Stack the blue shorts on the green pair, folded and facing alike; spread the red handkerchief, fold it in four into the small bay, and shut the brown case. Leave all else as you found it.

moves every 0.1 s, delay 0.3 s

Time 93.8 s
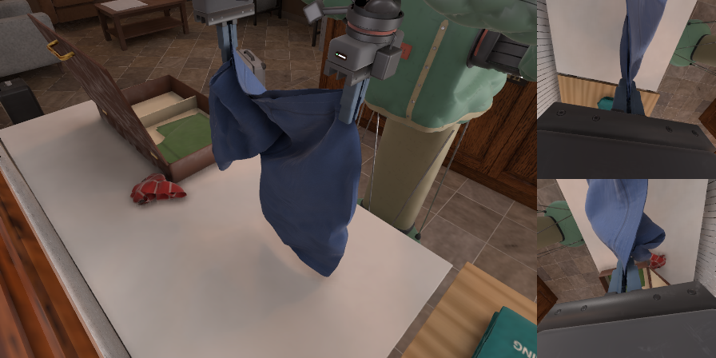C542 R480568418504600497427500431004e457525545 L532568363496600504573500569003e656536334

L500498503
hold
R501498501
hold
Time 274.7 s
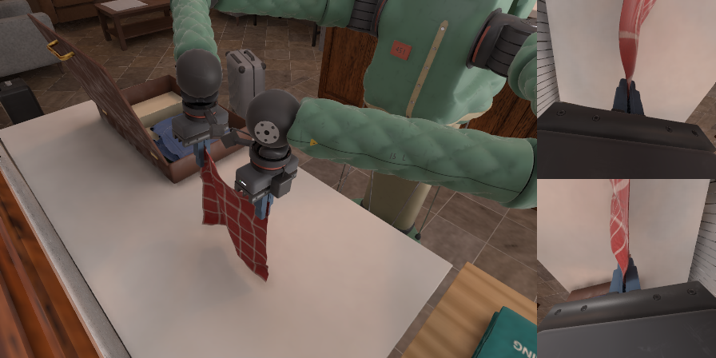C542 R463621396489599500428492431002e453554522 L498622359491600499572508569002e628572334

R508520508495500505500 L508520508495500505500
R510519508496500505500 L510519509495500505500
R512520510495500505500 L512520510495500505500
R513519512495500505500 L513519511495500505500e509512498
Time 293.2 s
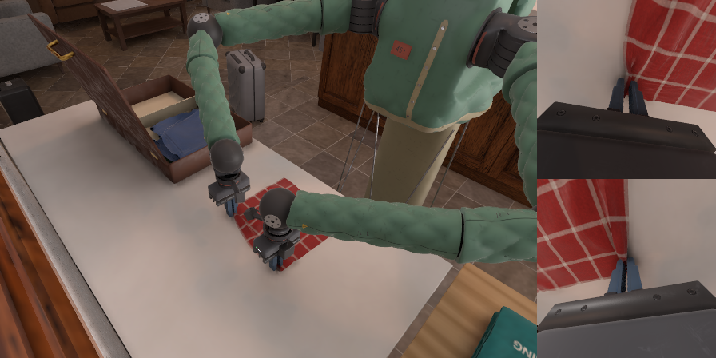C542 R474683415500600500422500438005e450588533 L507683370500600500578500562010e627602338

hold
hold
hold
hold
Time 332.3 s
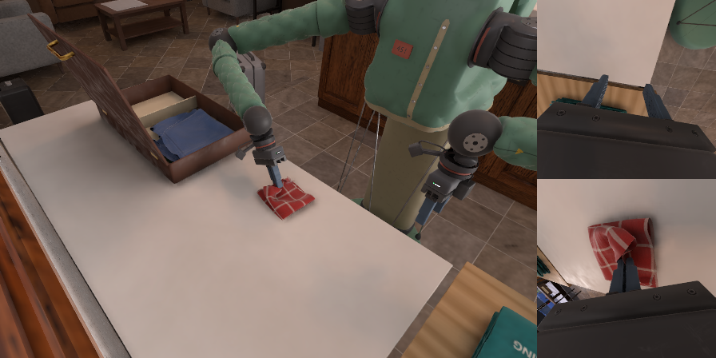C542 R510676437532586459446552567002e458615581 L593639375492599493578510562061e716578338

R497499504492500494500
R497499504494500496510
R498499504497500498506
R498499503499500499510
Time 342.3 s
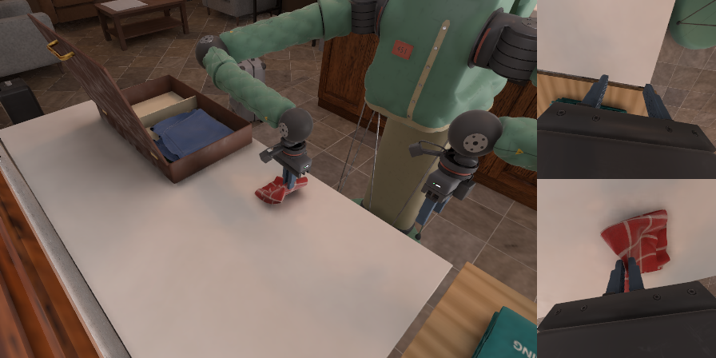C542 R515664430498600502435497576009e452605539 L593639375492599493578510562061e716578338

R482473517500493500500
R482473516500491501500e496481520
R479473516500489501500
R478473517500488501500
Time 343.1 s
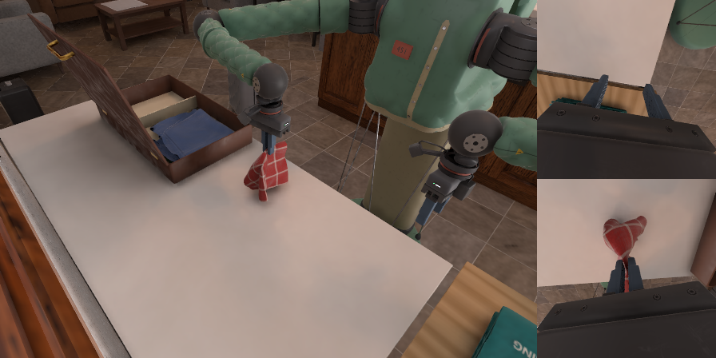C542 R499642443499600499419500558008e449590561 L593639375492599493578510562061e716578338

hold
R500499501
hold
hold
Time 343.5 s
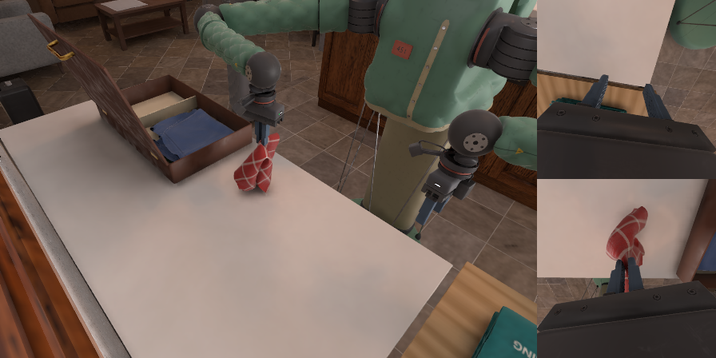C542 R496639445499600499416500554008e449590562 L593639375492599493578510562061e716578338

hold
hold
hold
hold
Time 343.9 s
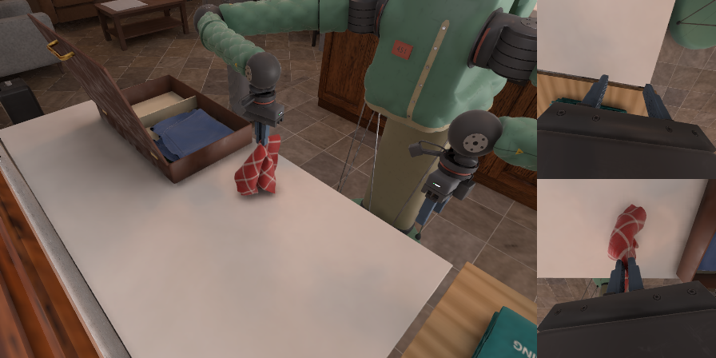C542 R496639445499600499416499554008e449590562 L593639375492599493578510562061e716578338

hold
hold
hold
hold
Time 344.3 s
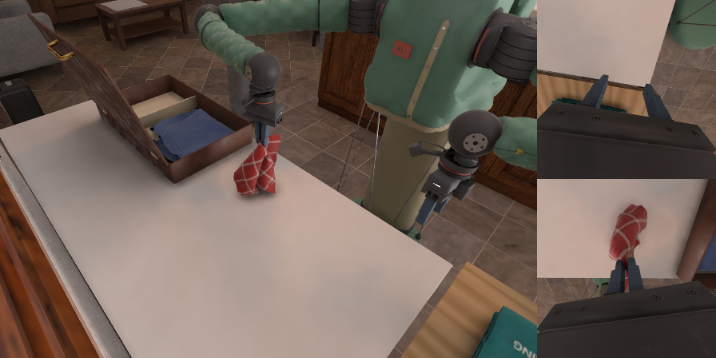C542 R496639445499600499416499554008e449590562 L593639375492599493578510562061e716578338

hold
hold
hold
hold
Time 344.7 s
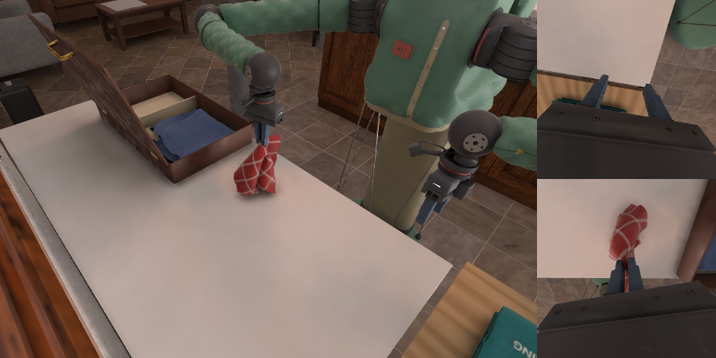C542 R496639445499600499416499554008e449590562 L593639375492599493578510562061e716578338

hold
hold
hold
hold
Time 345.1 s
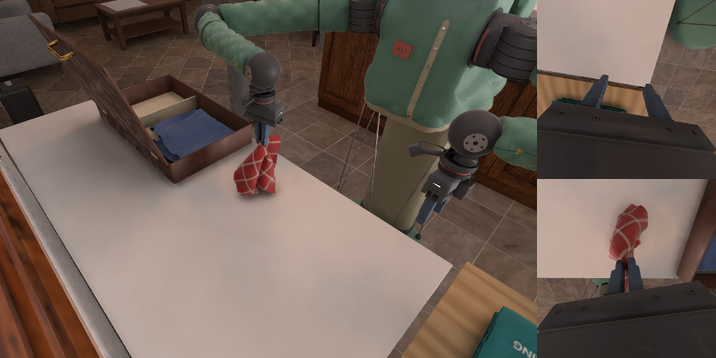C542 R496639445499600499416499554008e449590562 L593639375492599493578510562061e716578338

hold
hold
hold
hold
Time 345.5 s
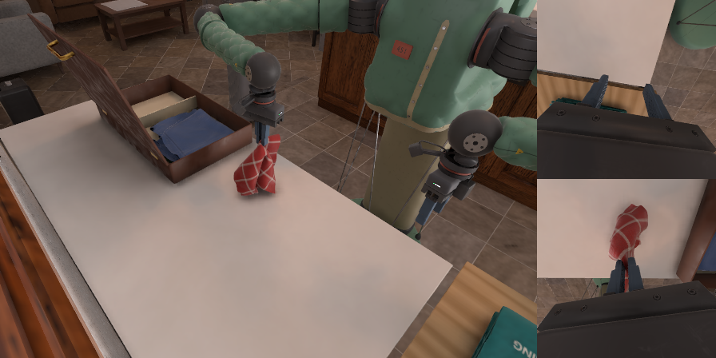C542 R496639445499600499416499554008e449590562 L593639375492599493578510562061e716578338

hold
R500491499500502500500 L495498503500497506497
R500482497500505500500 L490498505501494511500
R500477496500507500500 L487498506502493514500
R500478496500507499500 L486498506502493515497
R500478496500507499500 L485497506503493515500e509500503
R500479495500507500500 L485497506503493515500e508500503
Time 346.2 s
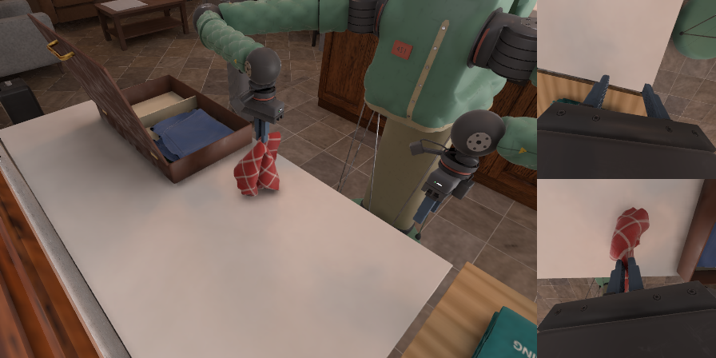C542 R496634444499600499419499558008e449588560 L590638376481598494572519567058e719579339

R500478494500507500500 L484497506504493515500e507503503
R500478494500507500500 L484497507504494515496e505508503
R500478494500507500500 L483497507505494515500e504507502
R500478494500508500500 L483496507505494516500
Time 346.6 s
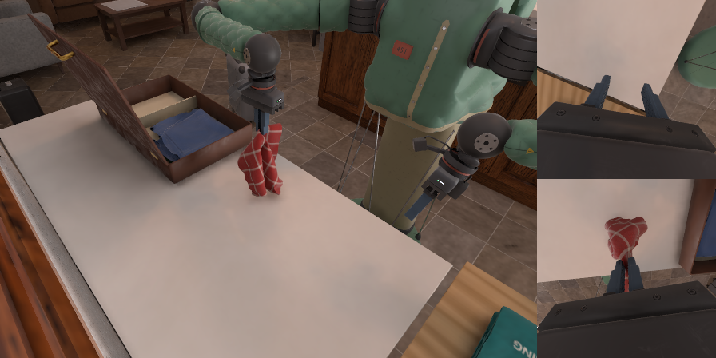C542 R496625441499600499425500566008e448584557 L583638378461592495559530575055e724580341

R500477494500508499500 L483496507505494516500
R500478494500508499500e500489486 L482496508505495516500
R500478493500508500500 L481496508506495516500
R500477492500508500500 L482496508507495516496
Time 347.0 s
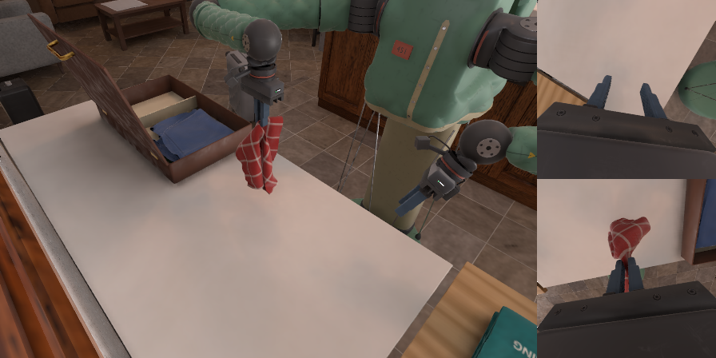C542 R496616438500600500433500574008e448581553 L576637380442581496545536582051e727582343

R500477492500509500500 L481495508507495517500
R500477492500509500500 L481495508507496517495
R500477491500509500500 L480495508507497517500
R501476490500510500500 L480495509508497517500
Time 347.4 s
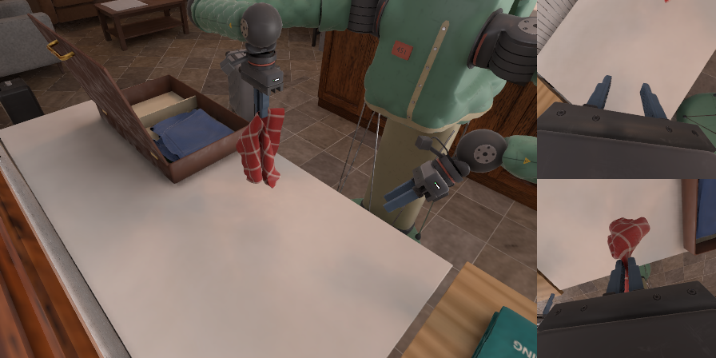C542 R496607434500600500442500582008e448575548 L568636383425566498530537588046e728586343

R501476489500510500500e501488482 L479495509509497518500
R501476488499510500500e502479484 L480495509509498517500
R501476488499510500500e502478486 L480495509508498517497
R501476488500510500500e502483483 L480495509508499517500e487536502
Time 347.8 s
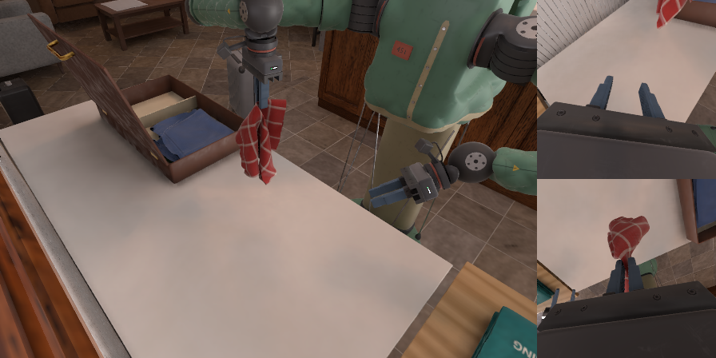C542 R496598429500600500454500589008e448571542 L559634386411546501517532593046e726594343

R501478489500510500500e503480484 L480494509508499518500e486538503
R501478488500510500500e504473487 L479494509508499518500e485544506
R501478489500510500500e504476486 L479495510509500517500e484553511
R501477489499510500500 L479494510509501517500e484559516
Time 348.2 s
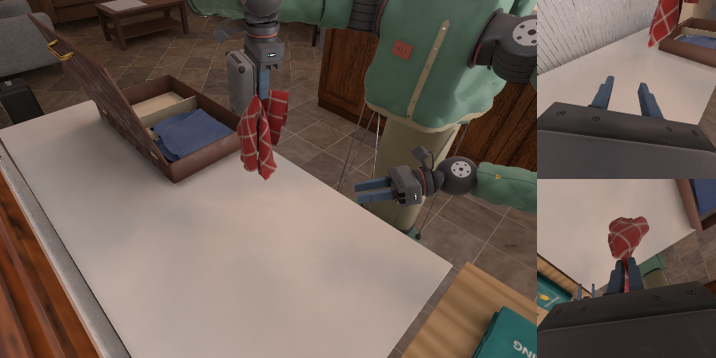C542 R497589423500600500468500595008e449561537 L551633389403522503509524597043e722607345

R501479489499509500500 L479494509508500517497e483565521
R501481490500508500500 L480494509507500517500e482570528
R501484492500508501500 L480494509506500516500e482575537
R501486494500507501500 L481495509505500515500e480582548
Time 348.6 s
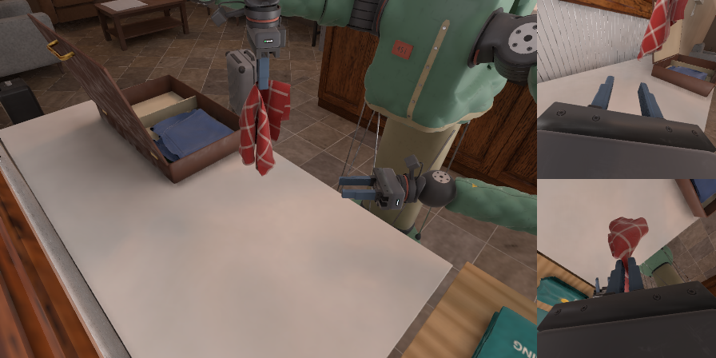C542 R497580418500600500482500598008e451552533 L542631392400498505504513599043e716630351

R501488495500505500500 L483494509505500514500e478583558
R501490495500505500500 L484495508504500513500e476581565
R500491497499504500500e502495493 L486494506503500511500e474569564
R500493498499503500500e502493495 L487495506503500509500e472564568
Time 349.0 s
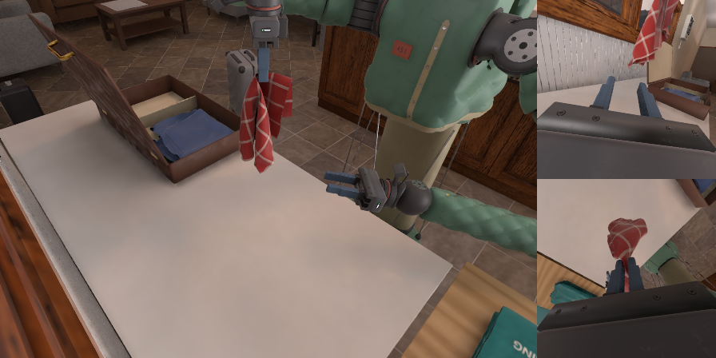C542 R497575414500600500491500600008e452549529 L534629395403476504503505600040e709661369

R500493498500503500500e503490495 L488494506502500508500
R500494498500503500500e503490496 L489494506502500508500
R500495498500503500500e503491497 L489494505502500508500e459549579
R500496499500502500500e502494496 L488493506502500509500e456538573
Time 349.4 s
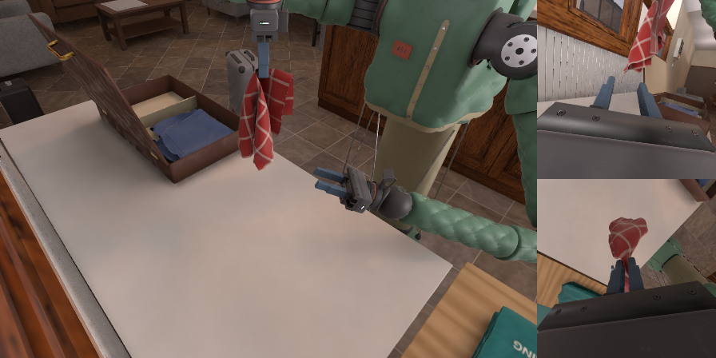C542 R497572413500600500497500600008e453544527 L528627397407463504503502600040e699687395

R501496499500502500500 L487492506501499509500e454530568
R501497499 L491495505501499506500
hold
L501498500500500501500
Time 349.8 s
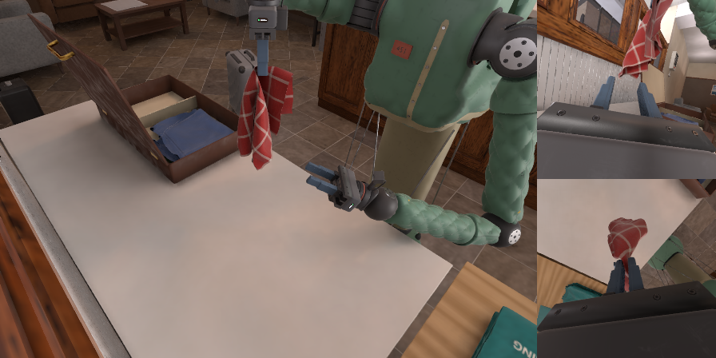C542 R497570412500600500500500600008e454541527 L523626399412452503503500600040e683703426

hold
hold
hold
hold
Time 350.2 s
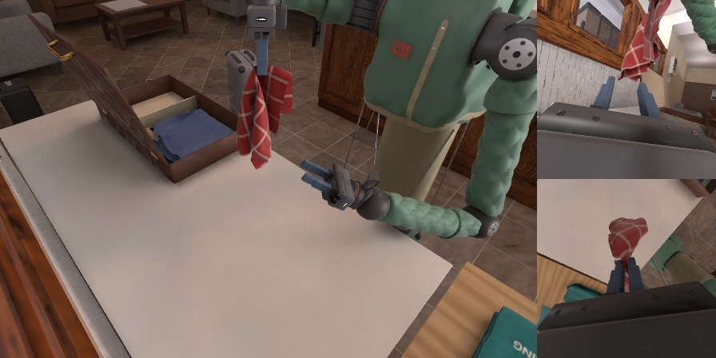C542 R497570412500600500501500600008e454541527 L522625399414450502502500600040e679705432

hold
R503498500 L502498499
hold
hold
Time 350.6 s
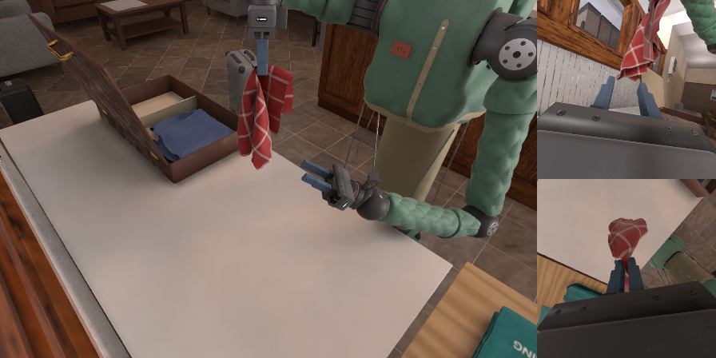C542 R497570412500600500501500600008e454541527 L522625399414450502503500600040e679705431

L501499500
hold
hold
hold
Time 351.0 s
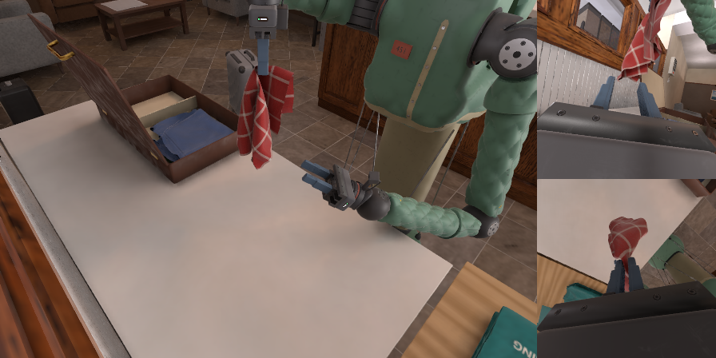C542 R497570411500600500501500600008e454541527 L522625399414450502503500600040e679705431

hold
hold
hold
hold
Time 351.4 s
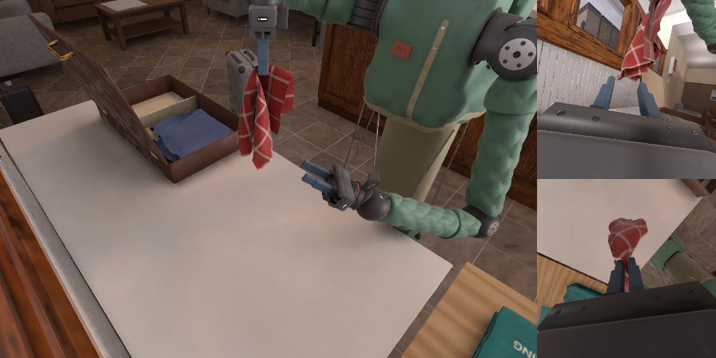C542 R497570412500600500501500600008e454541527 L522625399414450502503500600040e679705431

hold
hold
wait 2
L502494502500500498496e504493478
L503489504500500496500e513484453
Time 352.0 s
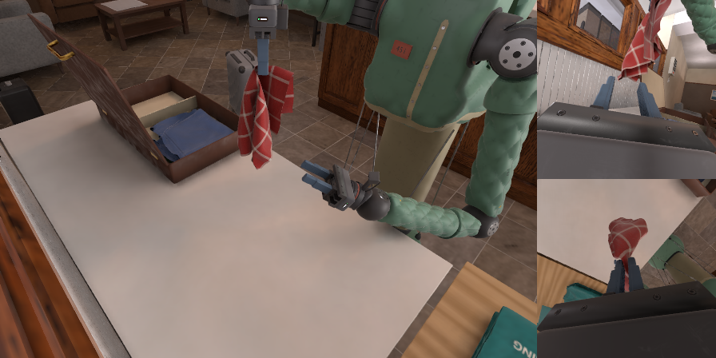C542 R497570412500600500501500600008e454541527 L522625399414450502503500600040e679705431

L504486505500500495500
L505486505500500496500
L505486505499500496500
L505486506499500495500
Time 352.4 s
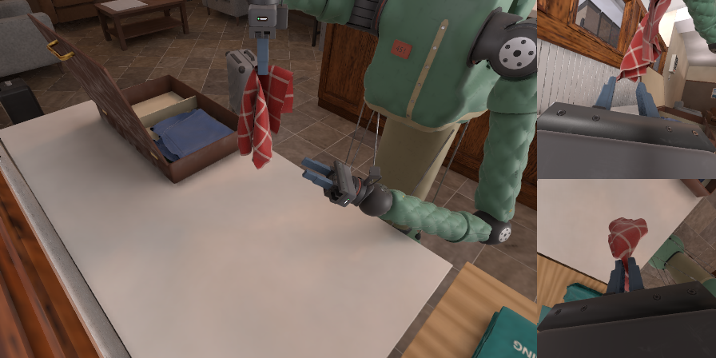C542 R497570412500600500501500600008e454541527 L522622401411454502503500600036e685699414

L505484505499499494500
L505482506500499493497e500440431
L505481508500499492500e495449448
L504478510500499490496e491453456
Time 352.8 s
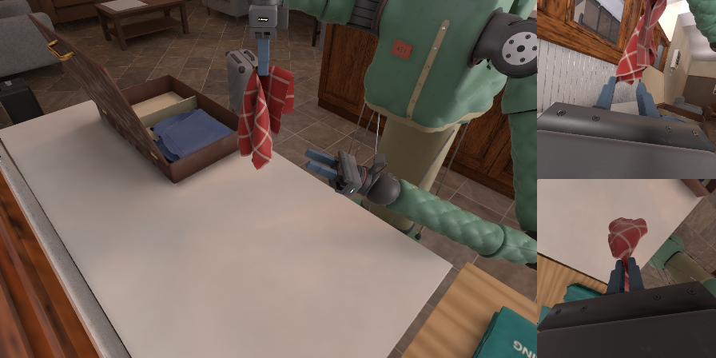C542 R498570411500600500501500600008e454540527 L524616402408460501502500600036e692675377

L504474511499499489497e487454460
L502474511499500489500e484453462
R500499501 L501476509500500489500
L499478508500499490500
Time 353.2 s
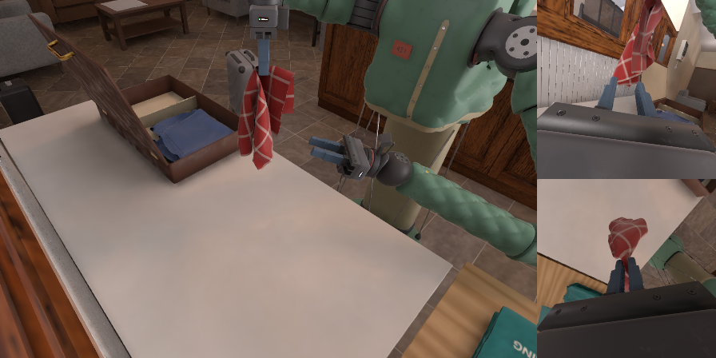C542 R498570411500600500501500600008e454540527 L526608405404472499500500600030e690654357

L497480507500499491500
L496481508500500492500
L496481508500500492497
L496483508499500492500
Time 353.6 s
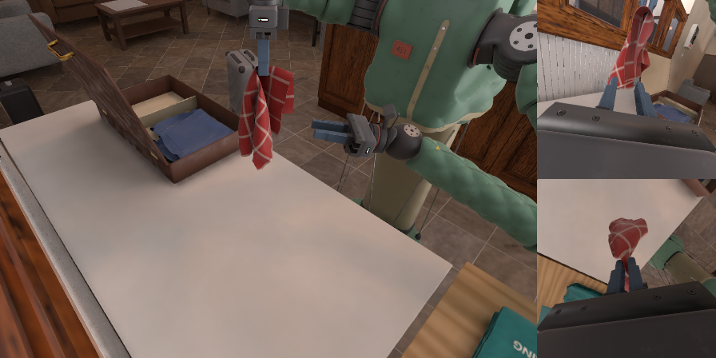C542 R498570411500600500501500600008e454541527 L526599408401486498498500600030e683636345

L495485508499499493500
L494486509500499493500
L494488509500500494500e480478491
L496491507
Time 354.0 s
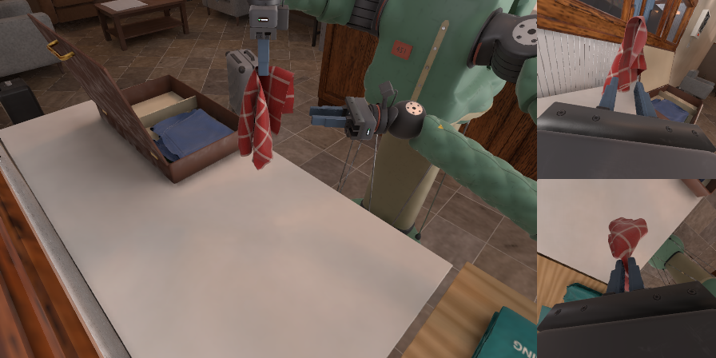C542 R498570411500600500501500600008e454541527 L524593411400497498498500600027e675624338

L499496503500500499500
hold
hold
hold
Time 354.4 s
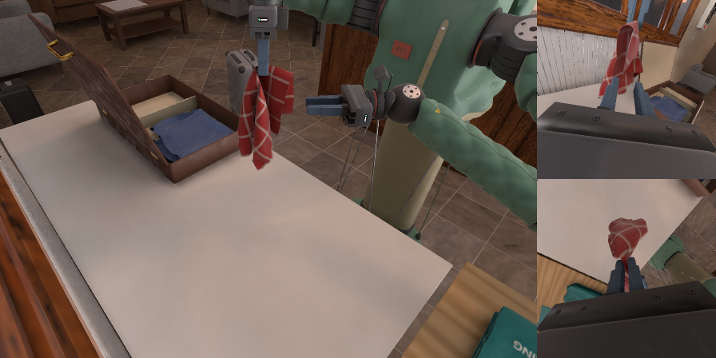C542 R497570411500600500501500600008e454541527 L522590413400503497497500600027e669619336

hold
L500499502
hold
hold
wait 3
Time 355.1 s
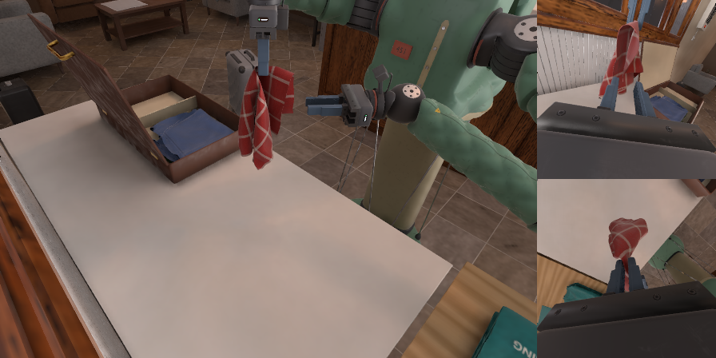C542 R498570411500600500501500600008e454540527 L522590413400503497497500600027e669619336

L492498501
L483498501
L479499501
L481499501
L484499502
L486498502
L489498501e489498500
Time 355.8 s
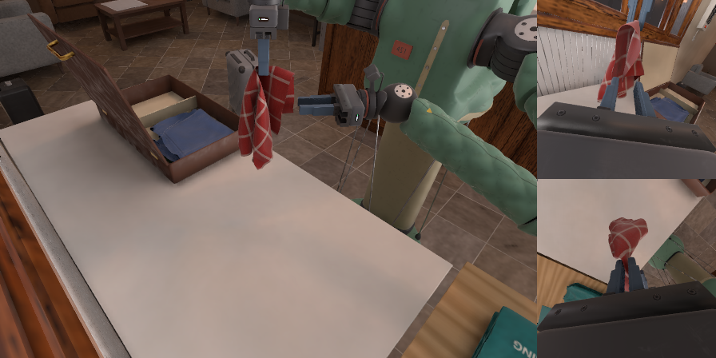C542 R497570411500600500501500600008e454541527 L515590413400503497497500600027e662620337

L491498501500500500496
L493499501
L495499501500500500492
L496499501
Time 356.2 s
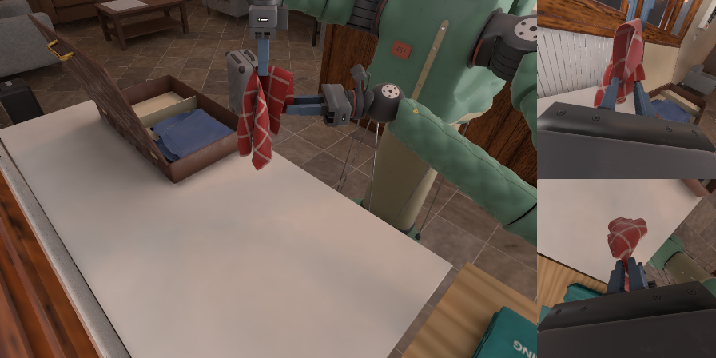C542 R498570411500600500501500600008e454540527 L509590412400503497497500600027e657619337

L496498501500500500495
L497499501
L497498501500500500495
L498499501
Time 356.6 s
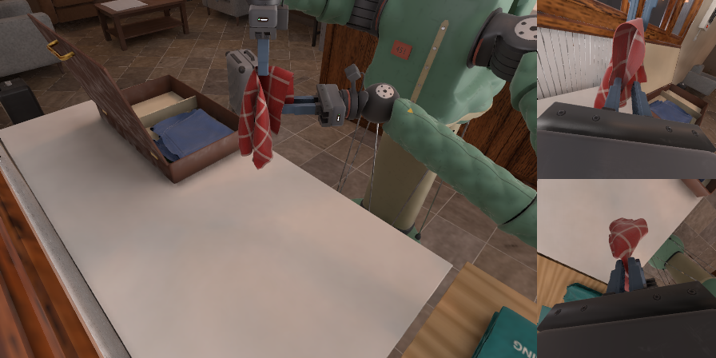C542 R497570411500600500501500600008e454540527 L507590413400503497497500600013e655620337

L498498501
hold
hold
L501499501500500500495
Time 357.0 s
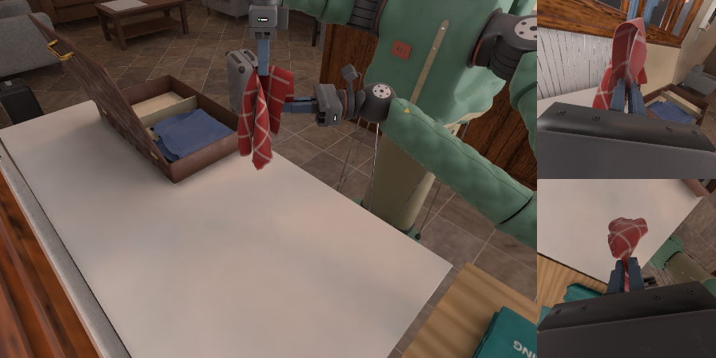C542 R497570411500600500501500600008e454540527 L505590412400503497497500600007e654620337

hold
hold
hold
hold
